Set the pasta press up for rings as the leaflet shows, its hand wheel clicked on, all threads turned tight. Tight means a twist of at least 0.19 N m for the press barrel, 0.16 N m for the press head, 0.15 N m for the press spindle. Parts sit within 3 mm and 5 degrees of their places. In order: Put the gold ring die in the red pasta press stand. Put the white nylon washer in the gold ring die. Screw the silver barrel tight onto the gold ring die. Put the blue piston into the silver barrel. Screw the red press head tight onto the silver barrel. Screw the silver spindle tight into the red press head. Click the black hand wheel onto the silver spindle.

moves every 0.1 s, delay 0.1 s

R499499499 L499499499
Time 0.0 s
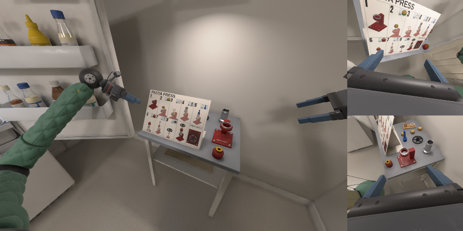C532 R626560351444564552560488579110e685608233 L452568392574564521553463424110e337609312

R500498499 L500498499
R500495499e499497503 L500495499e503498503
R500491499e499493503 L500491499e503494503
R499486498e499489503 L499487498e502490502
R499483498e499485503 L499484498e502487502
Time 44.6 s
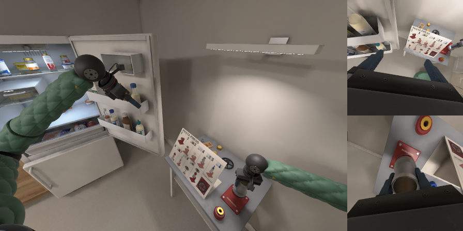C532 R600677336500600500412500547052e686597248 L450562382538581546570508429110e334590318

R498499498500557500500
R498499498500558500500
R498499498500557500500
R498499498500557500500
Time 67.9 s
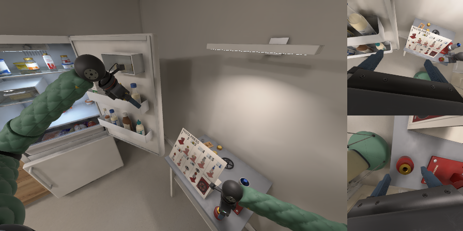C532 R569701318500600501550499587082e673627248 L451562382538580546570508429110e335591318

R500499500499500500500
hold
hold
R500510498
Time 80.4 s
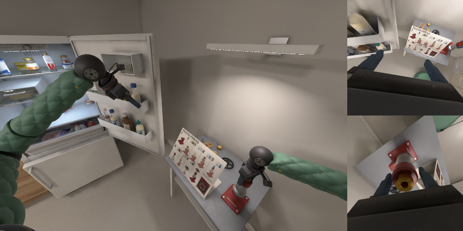C532 R600663336500600500405500468071e689588249 L450562382538580546570508429110e335591318

hold
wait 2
R500499499501500500460
R500499499501500500460
R500498498500500500460
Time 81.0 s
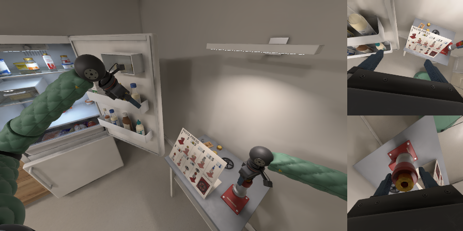C532 R600663336500600500406500467070e689588249 L450562382538580546570508429110e335591318

R500498499500500500460
R499498498500500500490
R499498498500500500490
R499498498500512500490
R499498498500534500500
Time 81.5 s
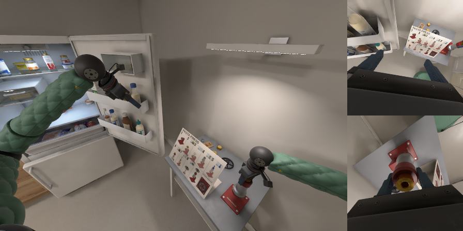C532 R600663336500600500406500467059e689588249 L450562382538581546570508429110e334590318

R499499498500551500500
R499499498500556500500e498506503
R499499498500556500500
R499499498500557500500
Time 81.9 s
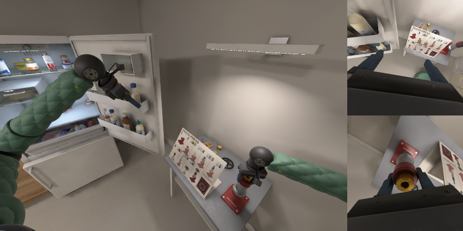C532 R600664336500600500404500527059e688590248 L450562382538581546570508429110e334590318

R499499498500556501500
R499499498500557501500
R499499498500558501500
R499499499500557501500
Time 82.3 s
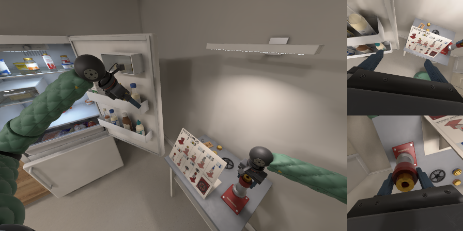C532 R600664336501600500462500593059e688594247 L450563382538581546570508429110e334590318

R499499499500557501500e497508502
R499499499500557501500
R499499499500558501500
R499499499501557501500
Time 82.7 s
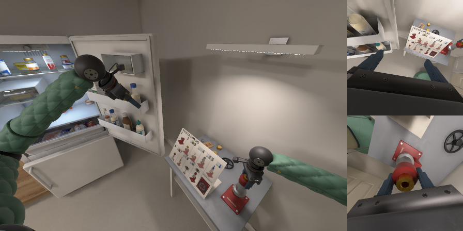C532 R600664336501600500533500594059e687596246 L450563382538580546570508429110e334591318

R499499499501557500500
R499499499501557500500e497509501
R499499499501556500500
R499499499501557500500
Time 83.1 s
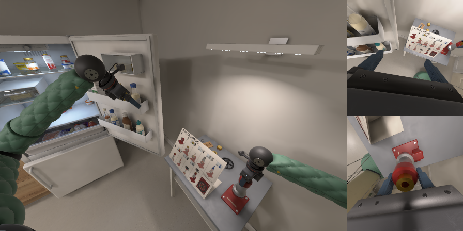C532 R600664336500600499591500541059e686599245 L450563382538581546570508429110e334591318

R499499499501557500500
R499499499501556500500
R499499499501556500500
R500499499501557500500e496510501
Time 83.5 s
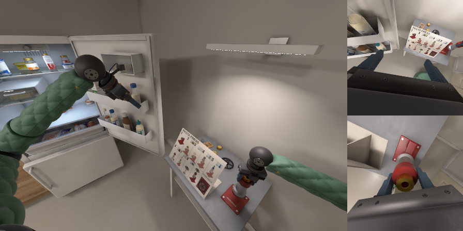C532 R600664336500600500588500452059e685604243 L450563382538581546570508429110e334591318

R500499499501556500500
R500499499500556500500
R500499499500556500500
R500499499500556500500
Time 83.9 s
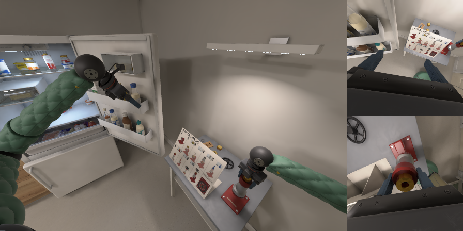C532 R600664336500600500535500406059e684607242 L450562382538580546570508429110e335590318

R500499499500545500500
R500498499500523500500
hold
hold
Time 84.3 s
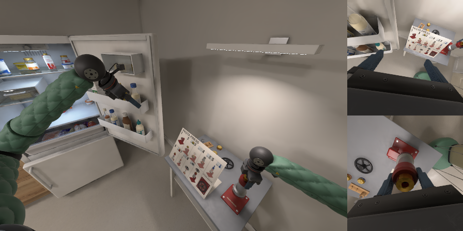C532 R600664336500600500475500403059e683611241 L450562382538580546570508429110e335590318

hold
hold
hold
R499498499
hold
hold
R499497499500500500512
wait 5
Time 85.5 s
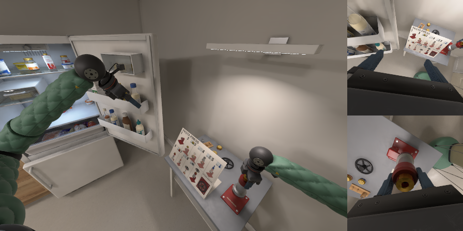C532 R600664336500600500475500403065e682611241 L450562382538581546570508429110e334591318

R500499498500488500500
R500500498500466500500e502493506
R501499499500450500500
R501499499500445500500
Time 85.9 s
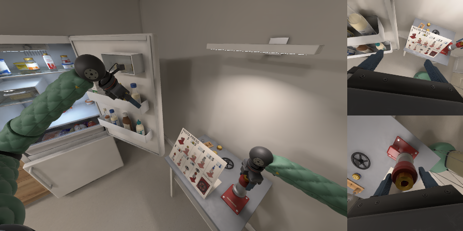C532 R599664336500600500497500400071e683609242 L450562382538580546570508429110e335591318

R501499499501444500500
R500499499501443500500
R500498499500444500500
R500498499500445500500e502491508
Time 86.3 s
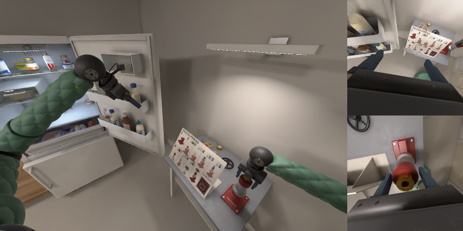C532 R600664336500600500570500429071e685605243 L450563382538581546570508429110e335591318

R500499499500444500500
R500499499501443500500
R500499499501443500500
R500498499500445500500
